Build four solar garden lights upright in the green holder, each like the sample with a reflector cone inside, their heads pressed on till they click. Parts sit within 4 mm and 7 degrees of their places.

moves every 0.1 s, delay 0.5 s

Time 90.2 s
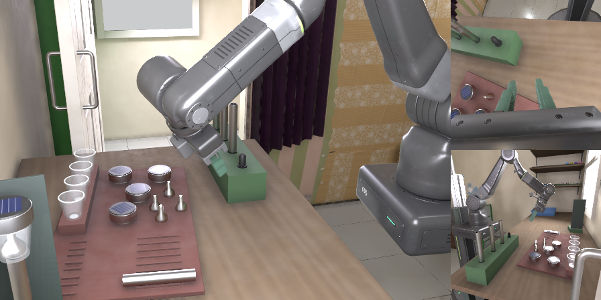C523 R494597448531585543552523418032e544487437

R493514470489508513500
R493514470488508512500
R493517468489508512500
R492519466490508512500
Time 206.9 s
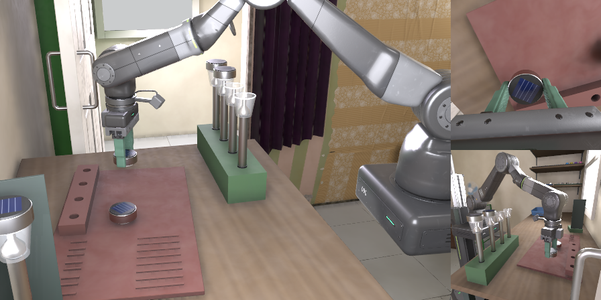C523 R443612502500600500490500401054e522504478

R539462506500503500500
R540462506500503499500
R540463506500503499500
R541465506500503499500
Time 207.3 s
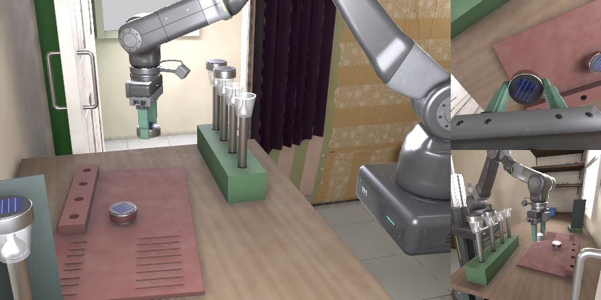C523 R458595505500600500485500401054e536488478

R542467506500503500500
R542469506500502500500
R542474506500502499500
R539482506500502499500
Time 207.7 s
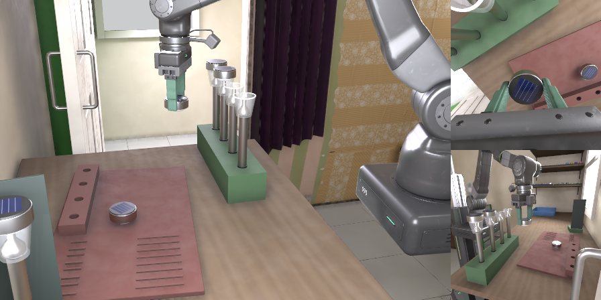C523 R475579507500600500481500402054e554475478

R530496505
R519507503
R509510501
R503507500
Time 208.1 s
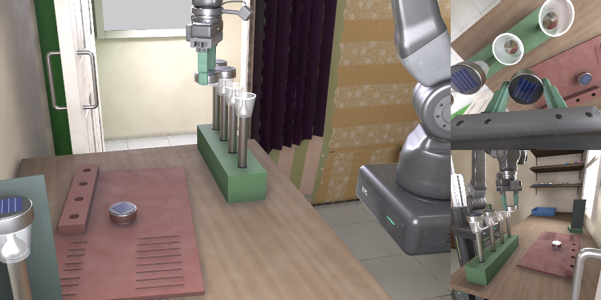C523 R491567510499600500478500403054e568468477

hold
hold
hold
R501505499
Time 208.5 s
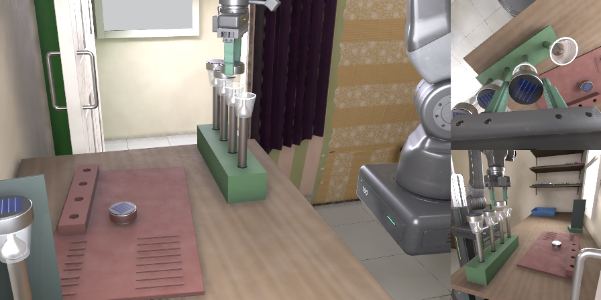C523 R504565512500600500476500403054e578464476

R501510499
R501511499
R501510499
R500509499
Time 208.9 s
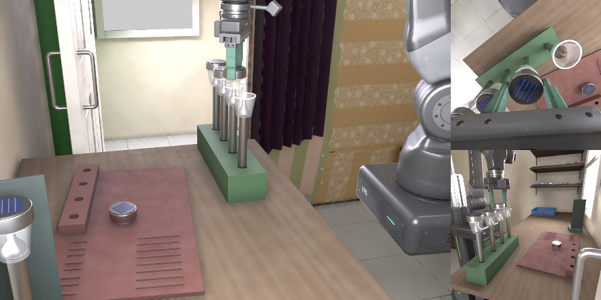C523 R504566512500600500476500403054e578464476

R500509500
R501511499
R501512499
R501512499
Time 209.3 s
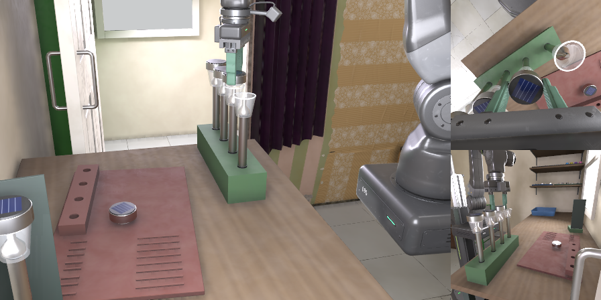C523 R504570512500600500476500403054e576465477

R501511499
R501506499
R501502500
R501497500
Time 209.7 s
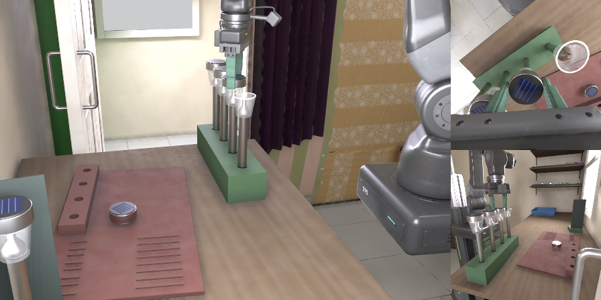C523 R504571512499600500476500403054e575465477

R502493499
R501493499
hold
hold
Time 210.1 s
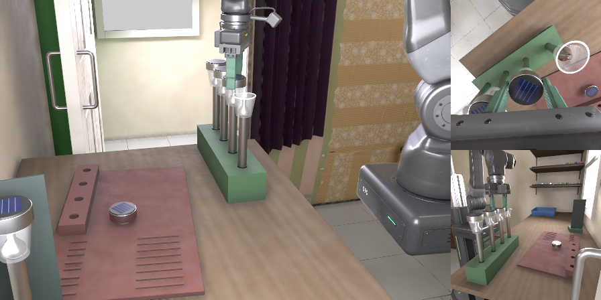C523 R504572512499600500476500403054e575465477

R501499500
hold
R501502499
R501505499500501500516
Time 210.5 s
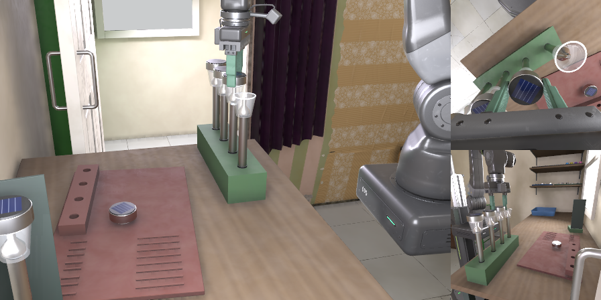C523 R504570512500600500476500403054e576465476

R501504500
R501501500
hold
hold
hold
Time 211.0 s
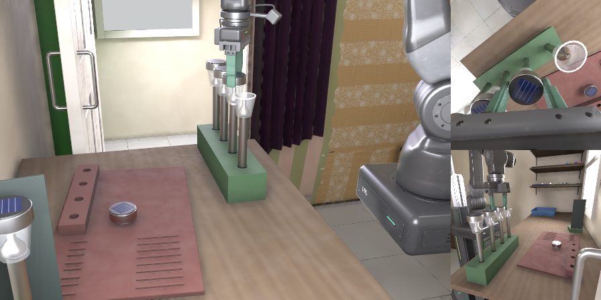C523 R504571512500600500475500403054e576465477

R501497499
R501493499
R501485499
R499477498
R494475493500499500500
R486480486
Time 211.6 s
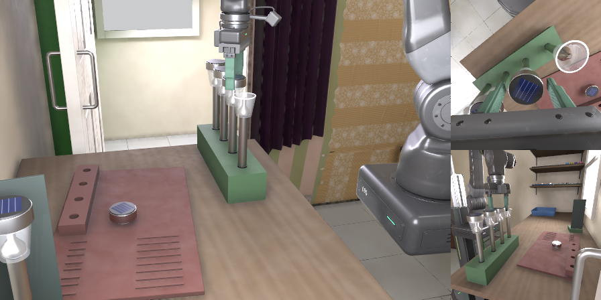C523 R504571512500600500475500403070e576465477

R477492476500499500500
R470504469500498500500
R467514466500498500500
R466520466500498500500
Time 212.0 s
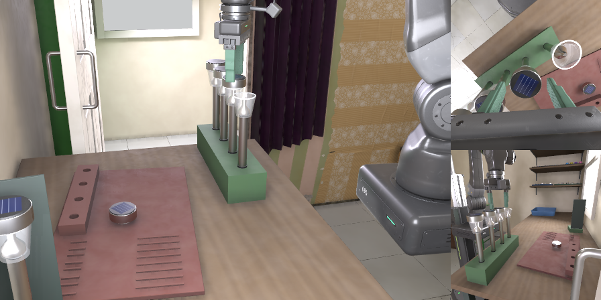C523 R504564511500600500475500403070e579464475

R467524467500497501500
R468526468500497501500
R470527469499497501500
R470528469499497501500
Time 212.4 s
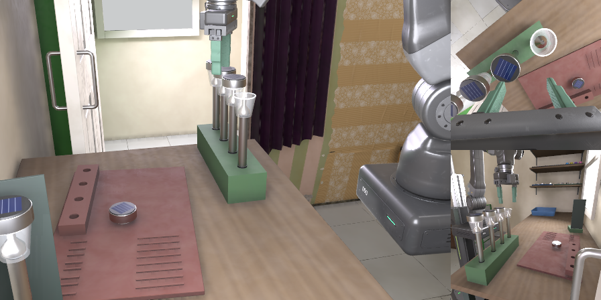C523 R493562500500600500478500403070e571466473

R470530470500498500500
R471531470500498500500
R472533471500497501500
R473534472500497501500
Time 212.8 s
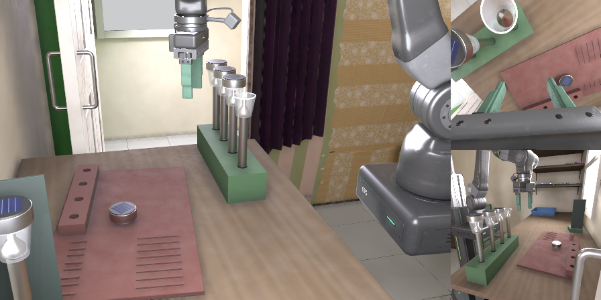C523 R478573486500600501481501402070e557473468

R474536473499497501500
R475537475499497501500
R478538478
R481539480500498500500
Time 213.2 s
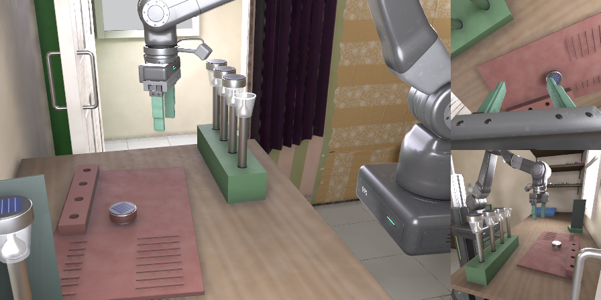C523 R464586473501600500485501401070e542483462

R486535485
R491529491
R497518496
R500509499
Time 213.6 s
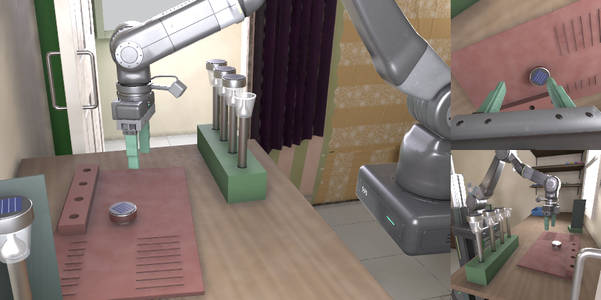C523 R453602462500600500489500401070e529495456

hold
hold
hold
R501500500
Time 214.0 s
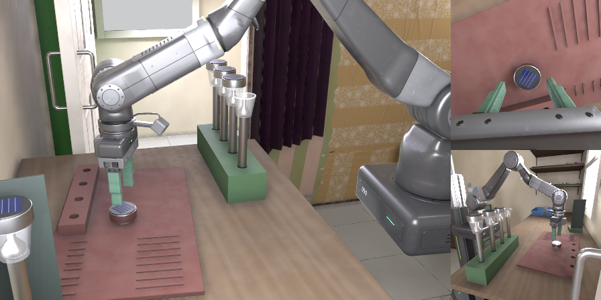C523 R447617457501600500491500400070e522505453

hold
R501503500
R501507500
R501514500
R500517500
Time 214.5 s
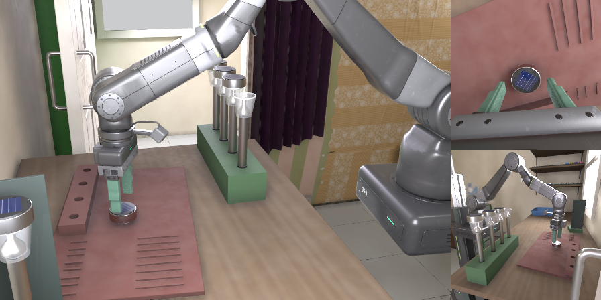C523 R447618457500600500491500400070e522505453

R500515500
R500510500
R501505500
hold
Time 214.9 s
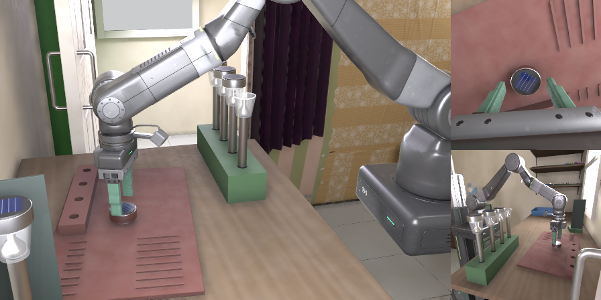C523 R447622456500600500491500400070e521507453

hold
R501499500500500501471
R501499500
hold
